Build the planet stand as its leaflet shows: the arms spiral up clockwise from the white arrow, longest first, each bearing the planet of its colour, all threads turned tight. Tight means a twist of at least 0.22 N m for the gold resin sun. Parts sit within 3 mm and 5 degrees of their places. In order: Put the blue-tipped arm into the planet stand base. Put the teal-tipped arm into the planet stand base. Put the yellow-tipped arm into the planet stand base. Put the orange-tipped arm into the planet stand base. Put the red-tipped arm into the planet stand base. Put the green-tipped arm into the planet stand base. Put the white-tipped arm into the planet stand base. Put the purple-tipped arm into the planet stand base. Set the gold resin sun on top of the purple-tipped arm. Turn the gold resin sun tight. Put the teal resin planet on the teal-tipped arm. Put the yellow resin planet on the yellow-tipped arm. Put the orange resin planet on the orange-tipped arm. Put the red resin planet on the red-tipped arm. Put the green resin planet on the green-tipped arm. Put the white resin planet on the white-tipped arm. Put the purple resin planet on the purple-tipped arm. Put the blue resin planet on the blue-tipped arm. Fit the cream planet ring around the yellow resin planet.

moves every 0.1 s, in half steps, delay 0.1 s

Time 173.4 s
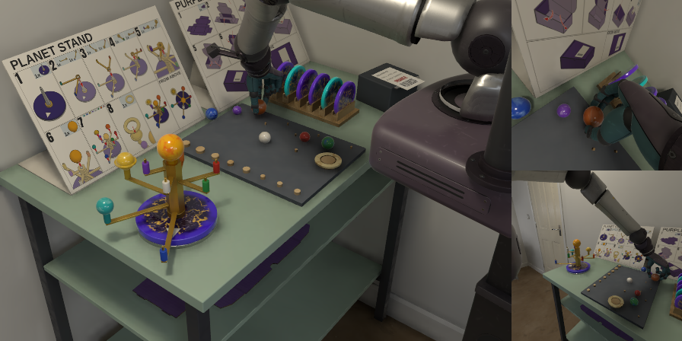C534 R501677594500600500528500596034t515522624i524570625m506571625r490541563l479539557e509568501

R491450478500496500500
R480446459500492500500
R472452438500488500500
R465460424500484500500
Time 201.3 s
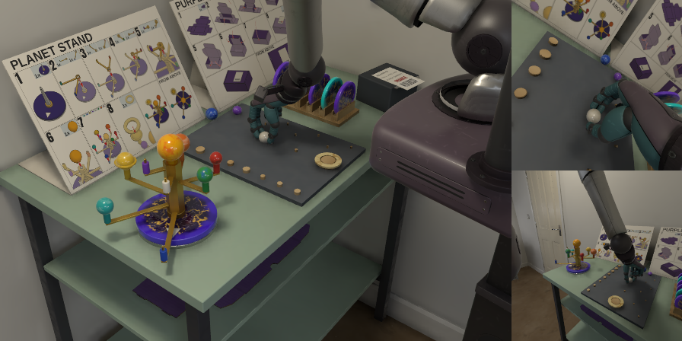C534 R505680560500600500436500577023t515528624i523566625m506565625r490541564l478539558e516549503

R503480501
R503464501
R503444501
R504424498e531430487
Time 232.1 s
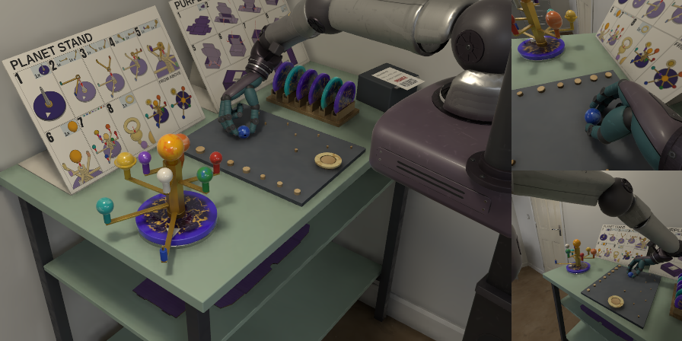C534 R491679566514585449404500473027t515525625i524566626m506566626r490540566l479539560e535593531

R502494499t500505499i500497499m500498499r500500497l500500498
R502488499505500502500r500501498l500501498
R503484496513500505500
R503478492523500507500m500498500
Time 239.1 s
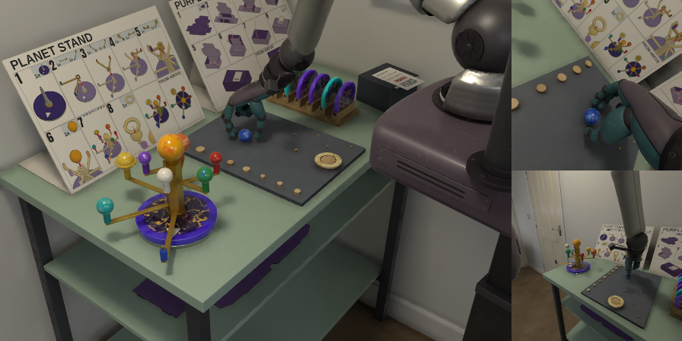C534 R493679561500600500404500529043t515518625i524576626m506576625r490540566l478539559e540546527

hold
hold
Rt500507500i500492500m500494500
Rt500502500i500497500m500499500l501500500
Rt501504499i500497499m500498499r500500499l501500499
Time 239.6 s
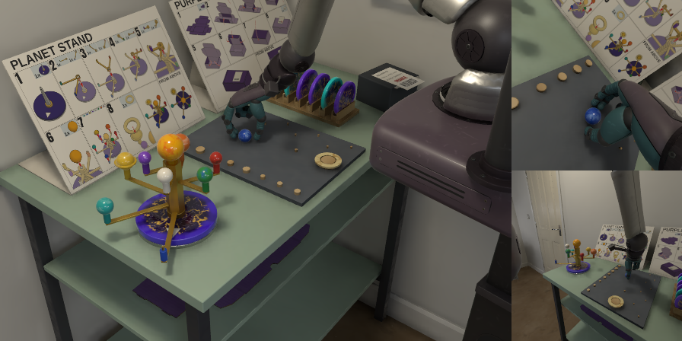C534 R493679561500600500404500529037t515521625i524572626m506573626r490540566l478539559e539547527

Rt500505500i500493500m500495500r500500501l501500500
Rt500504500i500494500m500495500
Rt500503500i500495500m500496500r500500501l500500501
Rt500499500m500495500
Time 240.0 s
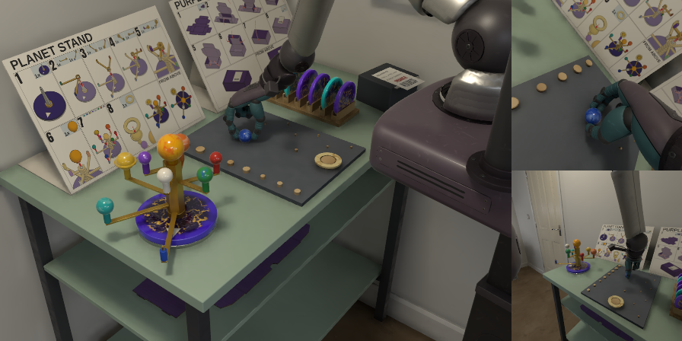C534 R493679561500600500404500529028t515525625i524567626m506568625r490540566l479539559e539547527

Rt500503499i500496499m500499499r500500499l500500499
Ri500497499r500500498
R502494499m500501500r500500497l500500498
R502490499t501504499l500501498
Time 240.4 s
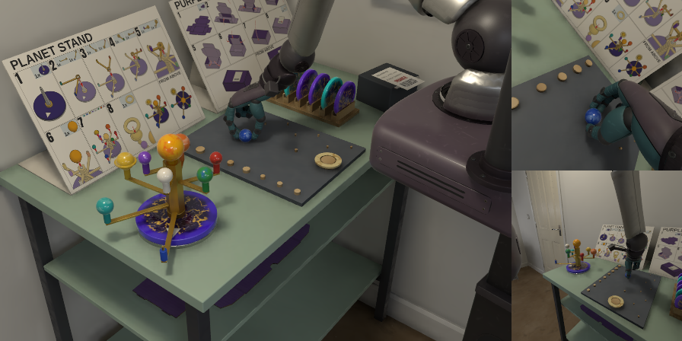C534 R493679561500600500404500529027t515525624i524566626m506567624r490540565l479539559e539547527

R502482499t501503500
R502474499i499497500
R501456497
R501436497
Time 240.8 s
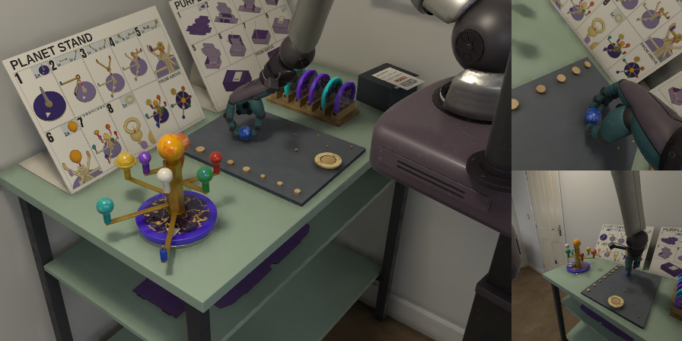C534 R493677561500600500404500529027t515525624i524566626m506567625r490540563l479540557e540545527

R500418496
R501406493
R501398493
R500396491
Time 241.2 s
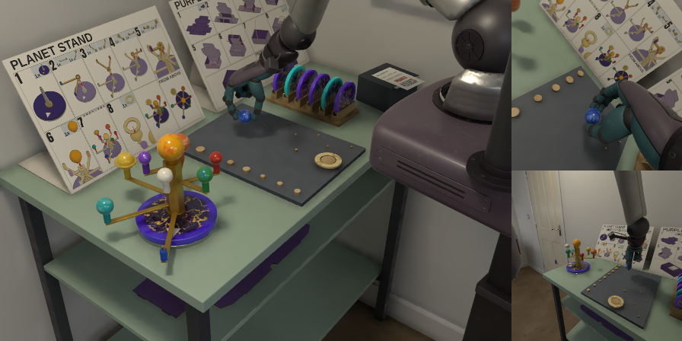C534 R493664561500600500404500529027t515525624i524566626m506567625r490540563l479540557e543536523

R499396489
R497396486
R494402474500502500500
R491408460500506500500
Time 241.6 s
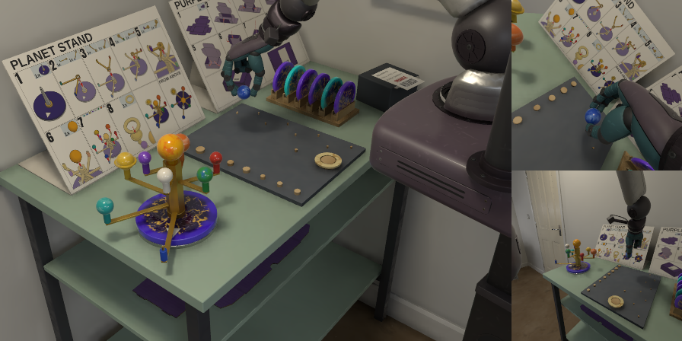C534 R492648559500600500404500529027t515525624i524566626m506567625r490540563l479540557e546524515

R487422442500508500500
R482434426500512500500
R477448416500512500500
R475460408500514500500
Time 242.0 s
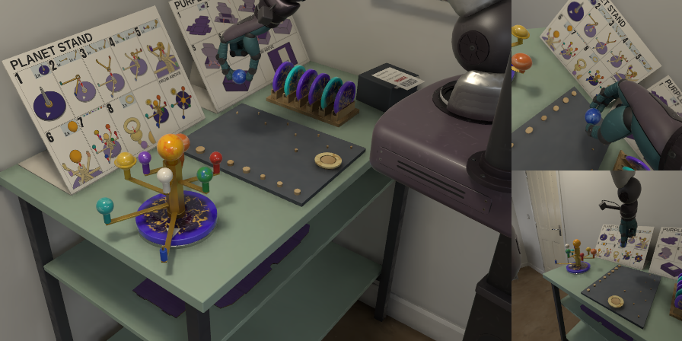C534 R490635550500600500406499534027t515525624i524566626m506567625r490540563l479540557e548514504

R473470404500516500500
R474476401499516498500
R473482400499516498500
R473486400497516499500
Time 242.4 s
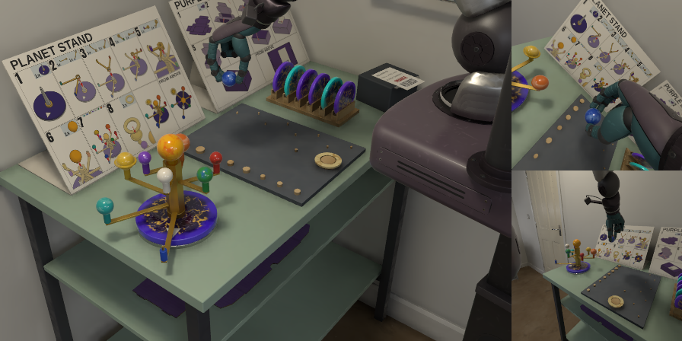C534 R485631535500600500409500542027t515525624i524566626m506567625r490540563l479540557e550507494

R474492397500516500500
R475494399500516500500
R473496400500516500500
R473496400500518500500
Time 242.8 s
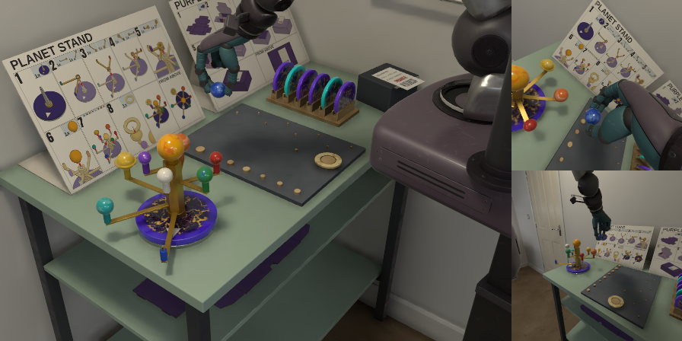C534 R481629519500600500413500549027t515525624i524566626m506567625r490540563l479540557e545505479

R473498400500518500500
R473498400500518500500
R473498400500516500500
R473500400500516500500
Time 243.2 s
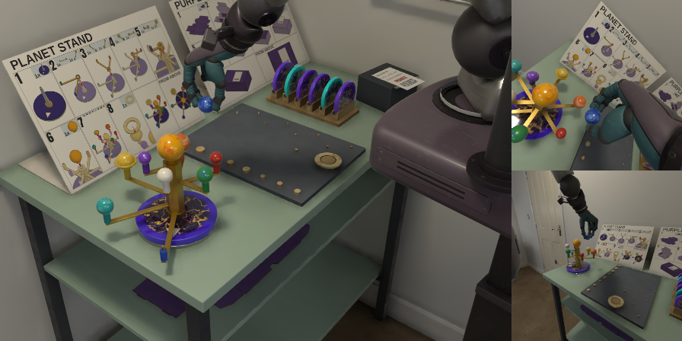C534 R476629504500600500418500558027t515525624i524566626m506567625r490540563l479540557e541506460

R473502400500516500500
R473504400500516500500
R473508400501516502500
R473510400501516502500
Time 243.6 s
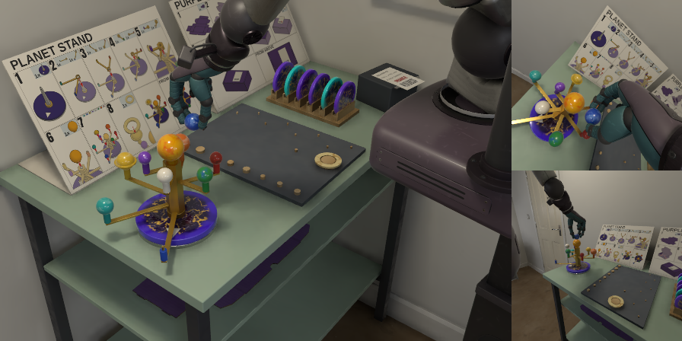C534 R471630488500600500424501565027t515525624i524566626m506567625r490540563l479540557e540508443

R472514402501516502500
R472518402500516500500
R475526403500514500500
R477532407500514500500
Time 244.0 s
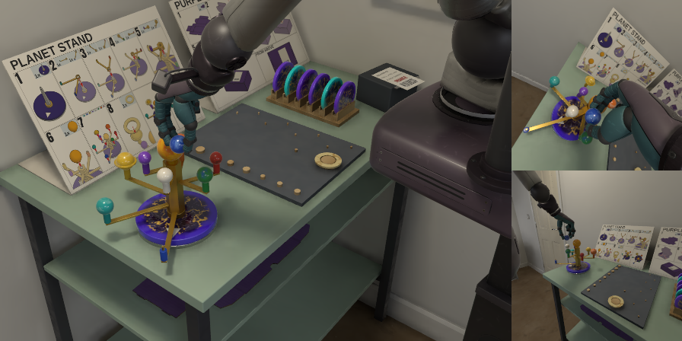C534 R466632472500600500430500571027t515525624i524566626m506567625r490540563l479540557e540514429

R478544413500512500500e487550437
R479558421500510500500e479558443
R483572437
R487584451
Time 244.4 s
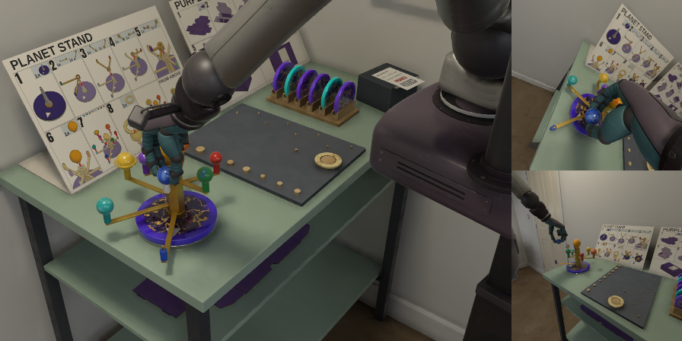C534 R462640458500600500435500576027t515525624i524566626m506567625r490540563l479540557e539521418

R491584462
R493580468
R494568474
R497556479
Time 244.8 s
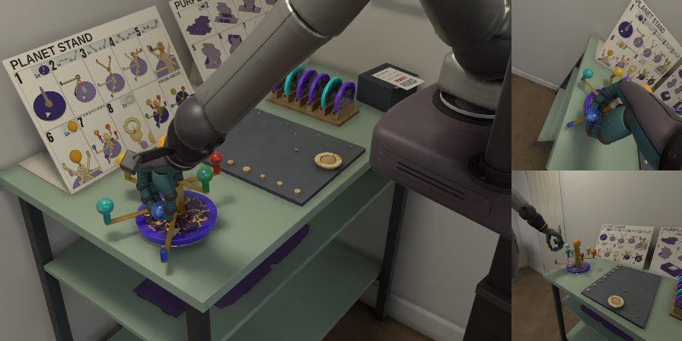C534 R460653452500600500435500576027t515525624i524566626m506567625r490540563l479540557e534532411

R498538487
R501520493
hold
hold
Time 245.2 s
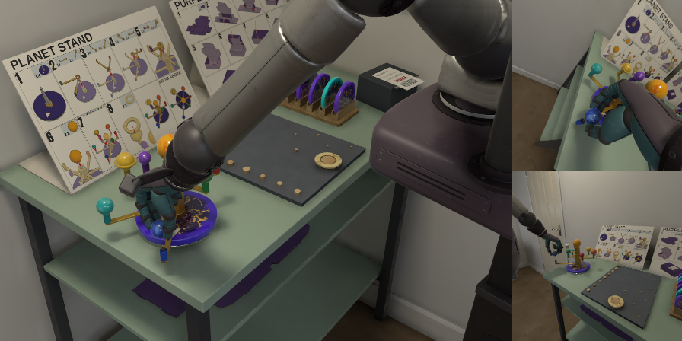C534 R460659450500600500435500576027t515525624i524566626m506567625r490540563l479540557e532539407

hold
R503508501
R504518500
R504526500
R504528500
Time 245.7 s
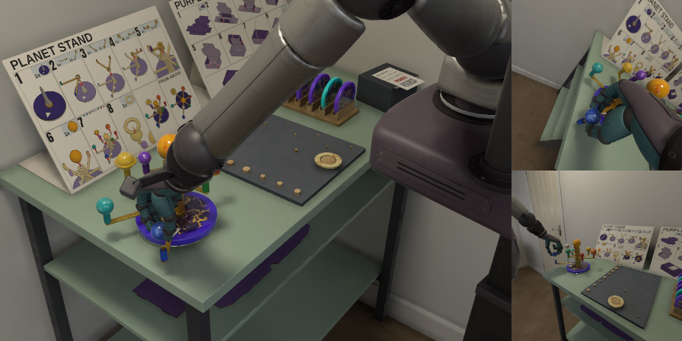C534 R460660450500600500435500576027t515525624i524566626m506567625r490540563l479540557e531540407

R504526500
R503522501
R503518501
R503516501
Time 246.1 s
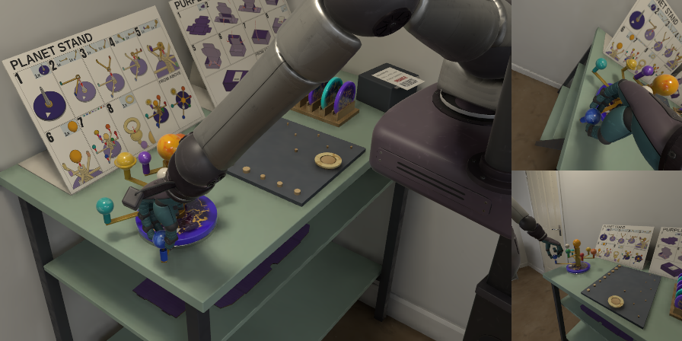C534 R460665449500600500435500576027t515525624i524566626m506567625r490540563l479540557e530544405

hold
hold
hold
hold
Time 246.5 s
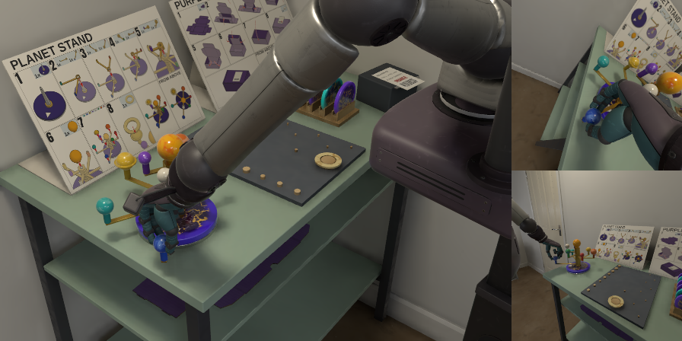C534 R460667450500600500435500576026t515525624i524566626m506567625r490540563l479540557e530546405

Rt501502500i500498500
Rt500499500i500499500
Rt500498500i500502500m500502500
R503494501t500495500i500504500m500505500
R503476501t500490500i500514499m500511500r500500501l500500501
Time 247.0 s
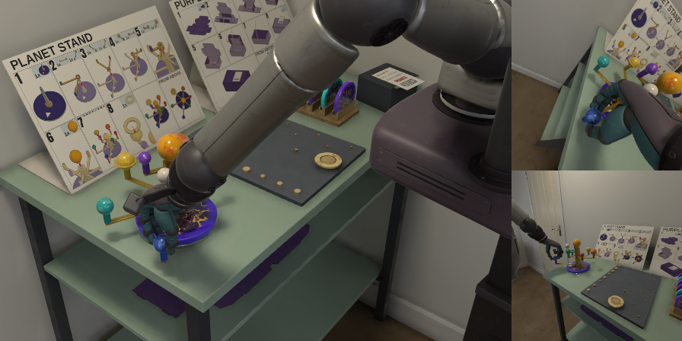C534 R460667450500600500435500576029t515524625i524567626m506568625r490540563l479540557e530546405

R503448501t500480500i500523499m500521500r500500502
R504408503t500483500l500500502
R508374507r500500502
R521354521i500503500
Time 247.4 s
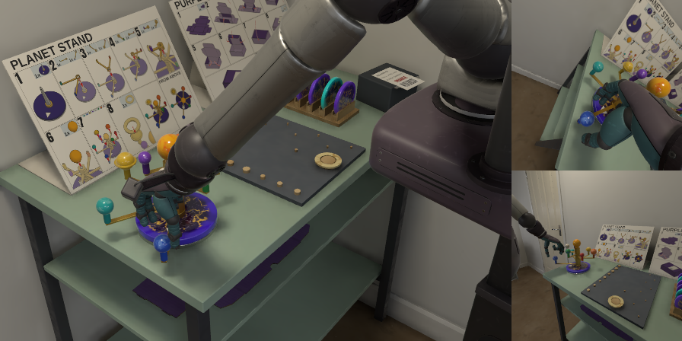C534 R460658450500600500435500576068t515505625i524589625m506588625r490540565l478540558e532541406

R540352541l501499501
R569382573i500499500
R595418603500498500500
R614454625
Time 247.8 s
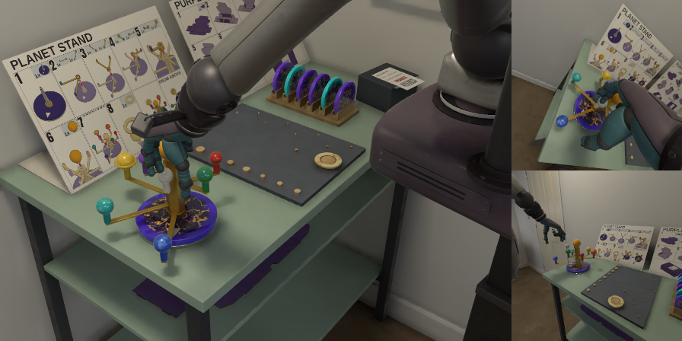C534 R467637457500600500435500576072t515503625i524590625m506590625r490540566l479539560e542522414

R622474632
R627486634500498500500
R628492636
R628496636500498500500
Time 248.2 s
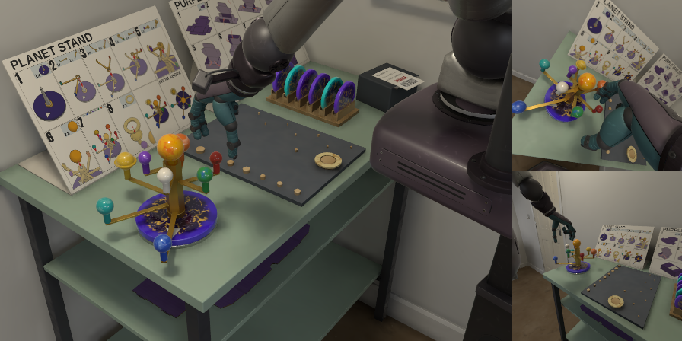C534 R485632477499600500434500575072t515503625i524590625m506590625r490540566l479539560e548512422

R628500636e476484561
R628504636500498500500e460494568
R627508634e442504582
R626518635499498498500e418520598
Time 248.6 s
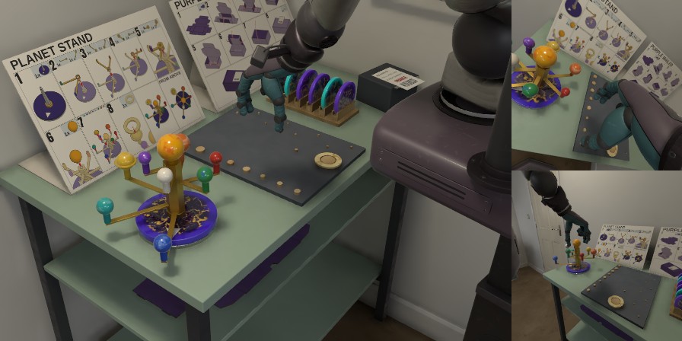C534 R505632499499600500433499574072t515503625i524590625m506590625r490540566l479539560e545509432

R625528633
R622546627500498500500
R614566620500498500500e366608663
R599600603e361650672
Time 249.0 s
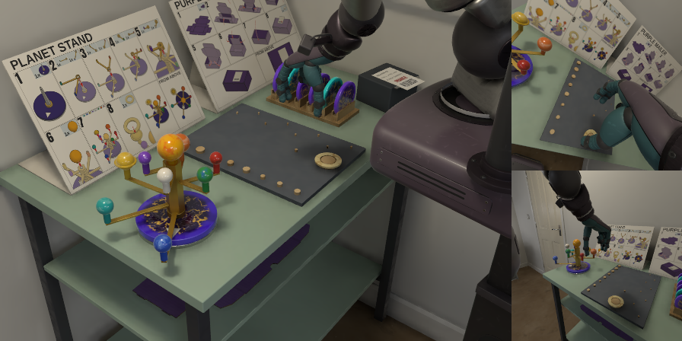C534 R524637520500600500432500573072t515503625i524590625m506590625r490540566l479539560e531514449

R580628581e377680669
R562644559e405688648
R547642542e437678622
R535622530e461648590
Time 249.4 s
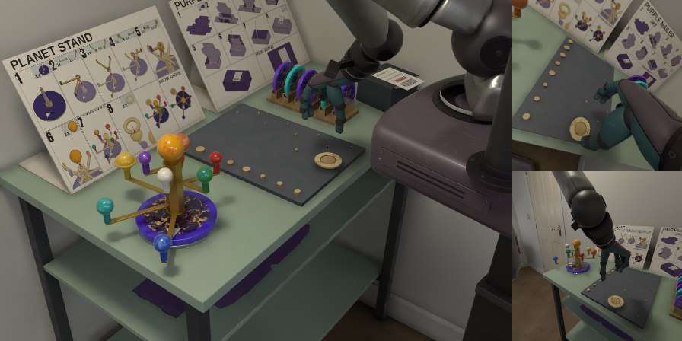C534 R536656533500600500432501573072t515503625i524590625m506590625r490540566l479539560e511539475

R526596521e480618563
R517562512e490572538
hold
hold
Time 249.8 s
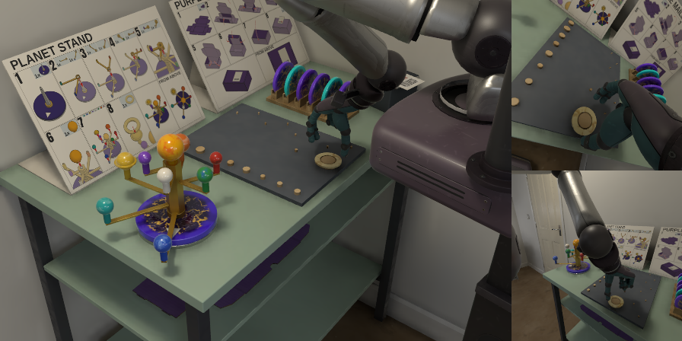C534 R540671537500600500432500573072t515503625i524590625m506590625r490540566l479539560e506559487

hold
hold
R502518499
R502534499
R502548499
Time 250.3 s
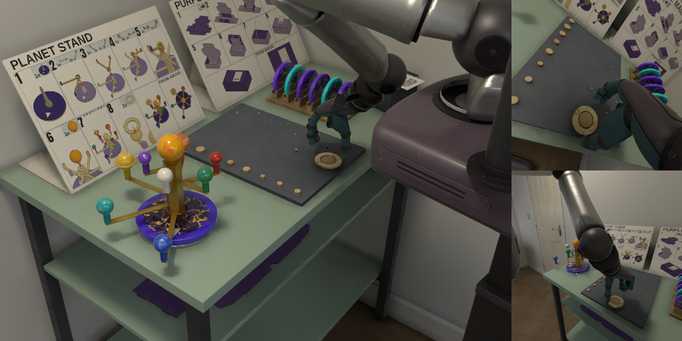C534 R540673537500600500432500573072t515503625i524590625m506590625r490540566l479539560e505561488

R502546499
R502534499
hold
hold
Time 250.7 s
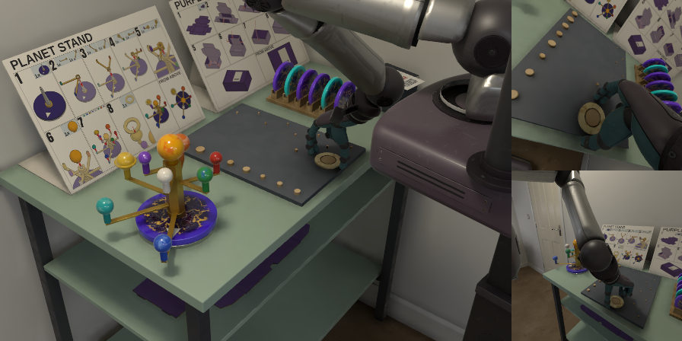C534 R540680537500600500432500573072t515503625i524590625m506590625r490540566l479539560e505568490

hold
hold
Rt500505500i500494500m500494500
Rt500511500i500489500m500489500
Rt500507500i499500500m500493500
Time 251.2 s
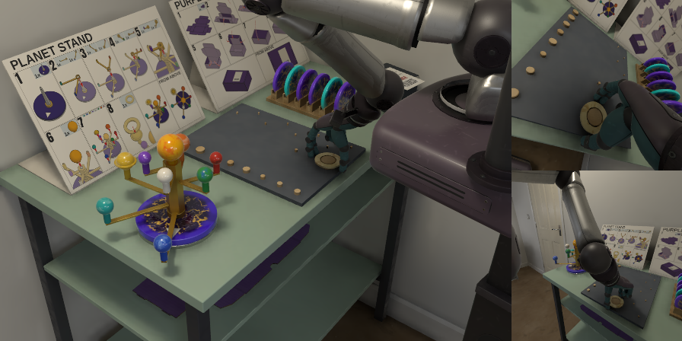C534 R540681536500600500432500573070t515504625i524588625m506589625r490540566l479539560e505569491

Rt501504500i500498500m500498500r500500499l500500499
Rt501508499i500496499m500497499r500500497l500500497
hold
Rt500508499i500494500m500495499r500500497l501500497
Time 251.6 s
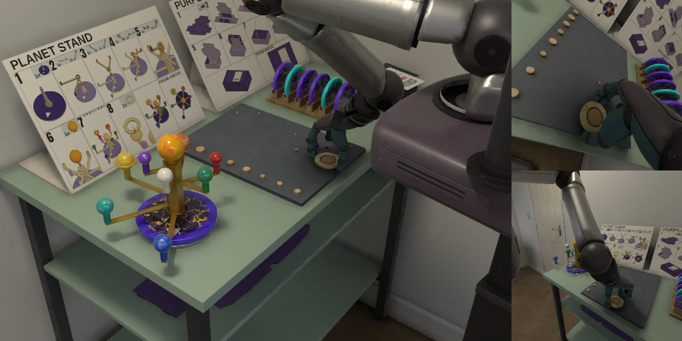C534 R540681536500600500432500573055t515512624i524582625m506582625r490540565l479539558e505569490

R503494501t500508499m500494499r500500497l501501497e499504494
R503490501i499495500e499498494
R504484498r500500497l500500498
R501476497r500500497l500500498
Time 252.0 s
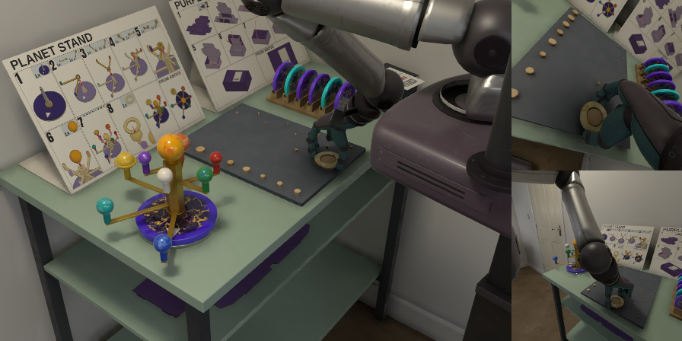C534 R540680537500600500432500573053t515513624i524580625m506581625r490540561l479540555e505569490

R494460496
R483444493
R463434487t500509500i500496500m500495500r499501498l500501499
R444434481e508408429
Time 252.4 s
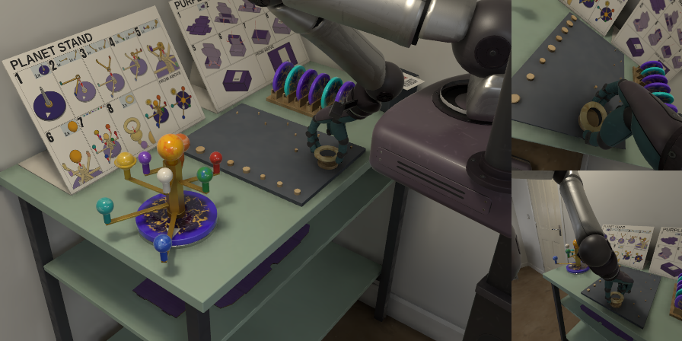C534 R539675536500600500432500573053t515512624i523580625m506581625r491540558l479540553e505563488

R430436476e510406415
R422438473r500501499l500501499e517408412
R420440472e525408414
R417444471e532412420
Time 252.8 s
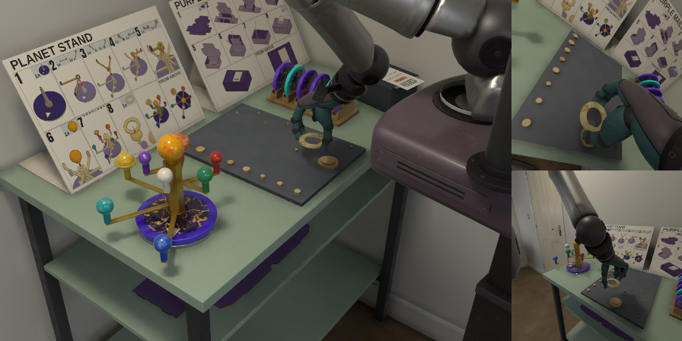C534 R528665533500600500432500573053t515512625i524580625m506581626r490541557l478541552e506548476

R417446471r500502499e539416425
R417446471e545420432
R417446471e548424439
R415446472
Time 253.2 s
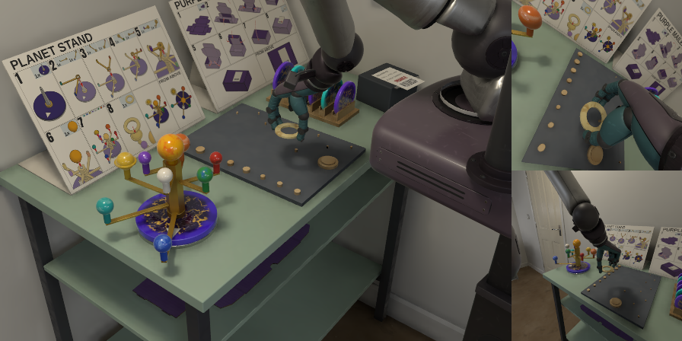C534 R515656528500600500432500573053t515512625i524580625m506581626r490543556l478542551e512535464

R415446472
R413448471
R412452470
R412456470
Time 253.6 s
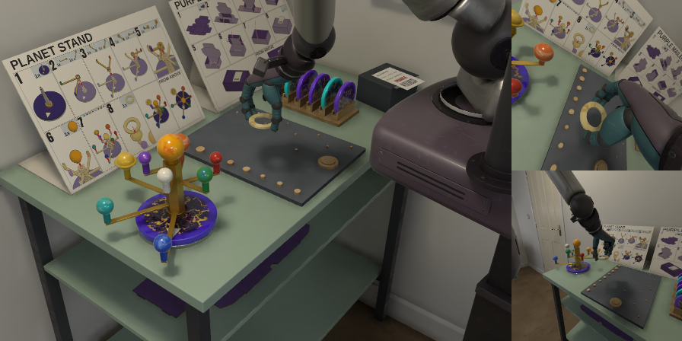C534 R501648524500600500432500573053t515512625i524580625m506581626r490543556l478542551e520524457

R409460469501502502500
R409464469
R406470468
R405476469
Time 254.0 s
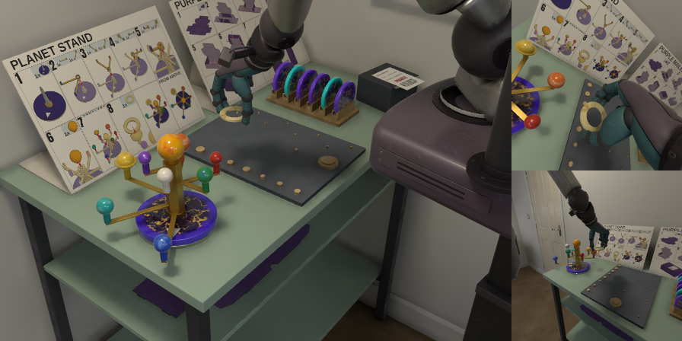C534 R487642519500600500432500574053t515512625i524580625m506581626r490543556l478542551e526518455

R405486469
R405494469
R404506467
R406516468
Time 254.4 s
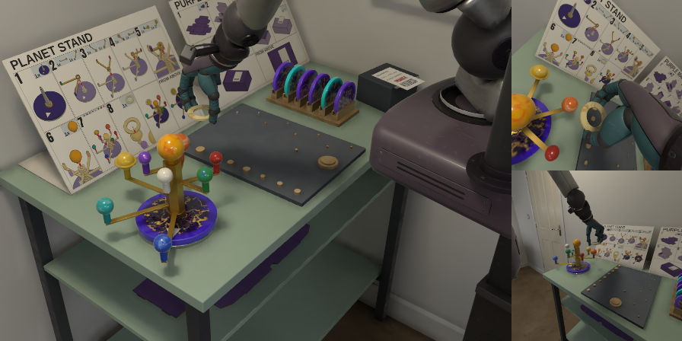C534 R471639514500600500433500574053t515512625i524580625m506581626r490543556l478542551e527517455

R406526468
R409532469
R411536468
R413538471e455554508
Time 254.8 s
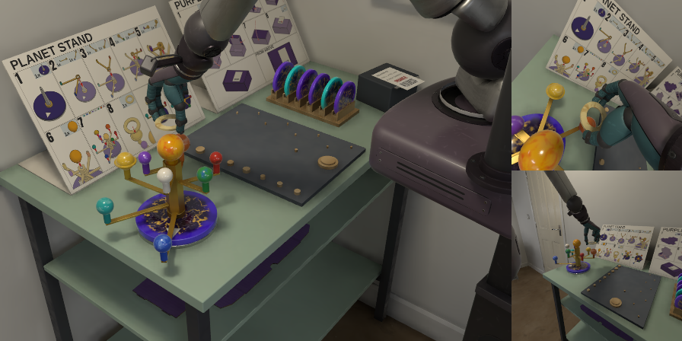C534 R456643509500600500433500574053t515512625i524580625m506581626r490543556l478542551e521523455

R417536471e459554511
R423532475500502500500e463552511
R436528478
R448522481
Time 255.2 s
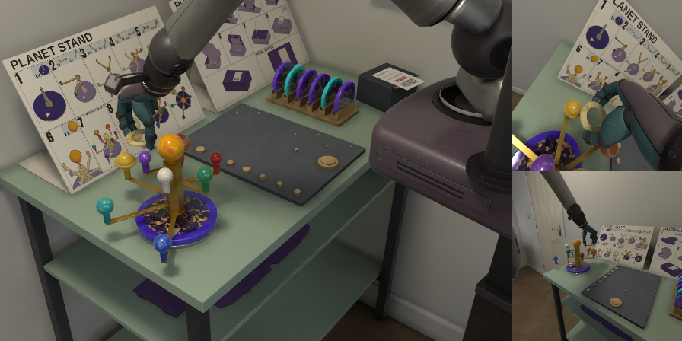C534 R442649505500600500433500574053t515512625i524580625m506581626r490543556l478542551e514531457

R467514487
hold
hold
hold
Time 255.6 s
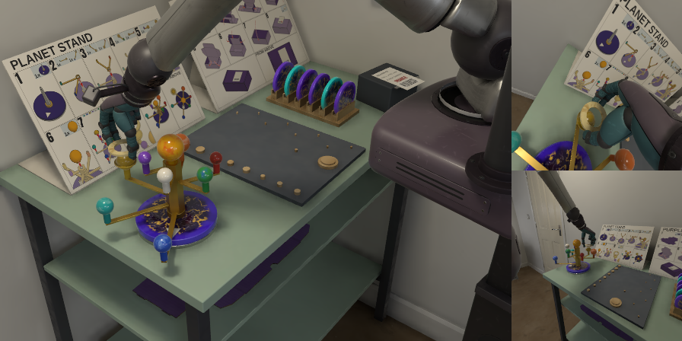C534 R435652502500600500433500574053t515512625i524580625m506581626r490543556l478542551e511536457

hold
R504506500
R506516499
R506522499
R506524499
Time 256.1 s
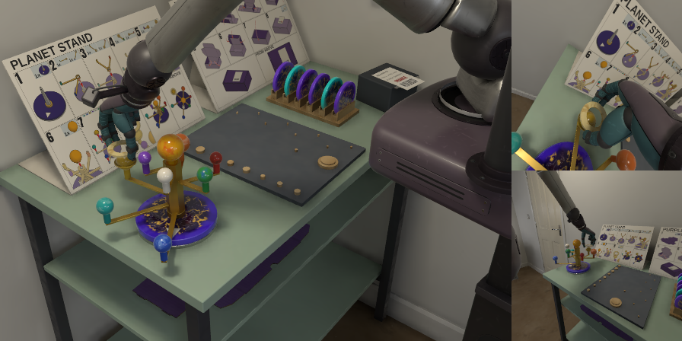C534 R435653502500600500433500574053t515512625i524580625m506581626r490543556l478542551e511537457

R504522498
R504520498
R502518499
R503516501
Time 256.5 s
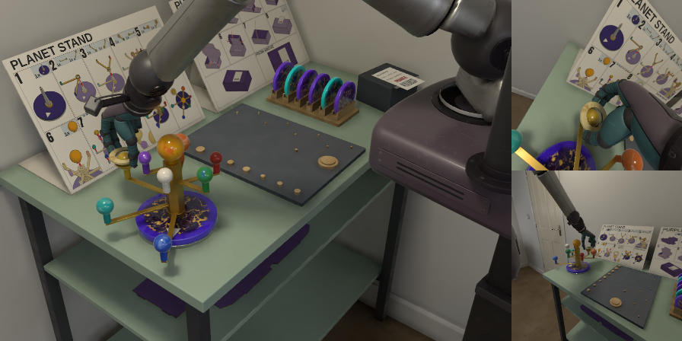C534 R435657502500600500433500574053t515512625i524580625m506581626r490543556l478542551e509540456

R503510501
hold
hold
hold
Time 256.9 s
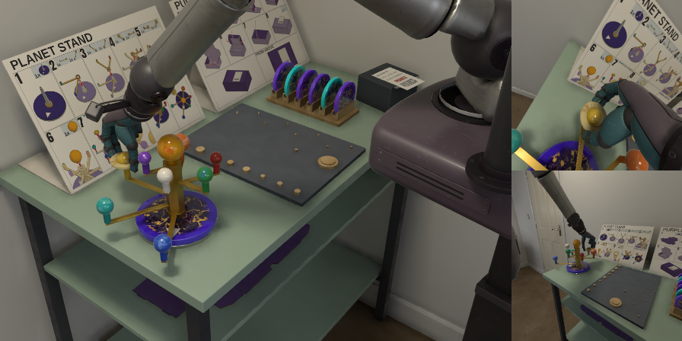C534 R435659502500600500433500574053t515512625i524580625m506581626r490543556l478542551e508542455

Rt500505500i500498500m500497500
Rt500499500i500499500m500499500
R503498501t500498500i500502500m500502500
R503494501498500501500t500496500i500505500m500504500
R502482499t500492500i500511500m500510500r500499502l500499501
R502464499i500508500m500508500r500497503l500499504
R502436499t500496500m500505500r500499505l500499503
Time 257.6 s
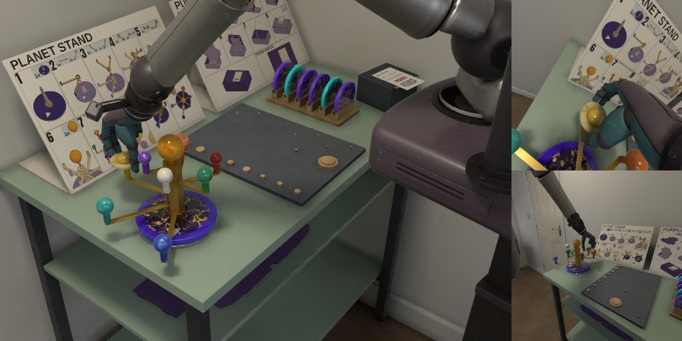C534 R435659502500600500433500574063t515508625i524585626m506586626r490543556l478541551e509541456

R504412498r500499503l501499505
R504398500502500499500r500500502l500500503
R505396502r500501504l500500503
R503408501r500500504l500500502
